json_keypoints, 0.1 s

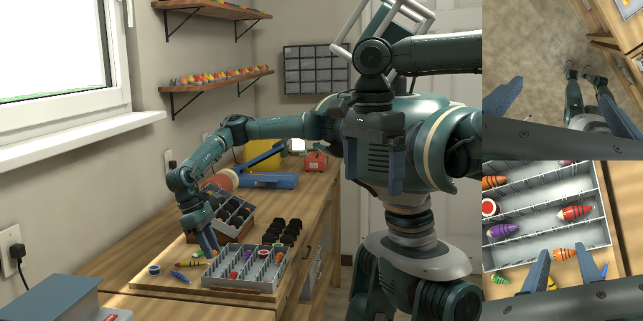R 448 -223 87, -28 23 -93, 65 76 -1, 37. L 314 274 375, 0 0 -100, 0 -100 0, 110. Base. Camera 831 946 603, -37 -90 -22, -92 39 -5
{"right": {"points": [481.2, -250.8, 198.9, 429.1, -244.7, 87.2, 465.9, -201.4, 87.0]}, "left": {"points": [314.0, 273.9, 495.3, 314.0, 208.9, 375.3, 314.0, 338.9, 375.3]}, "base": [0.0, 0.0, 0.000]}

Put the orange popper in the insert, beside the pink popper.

{"right": {"points": [448.5, -198.3, 198.4, 407.3, -177.9, 87.1, 420.2, -162.5, 87.0]}, "left": {"points": [313.8, 273.9, 495.4, 313.8, 208.9, 375.4, 313.8, 338.9, 375.4]}, "base": [0.1, 0.0, 0.000]}
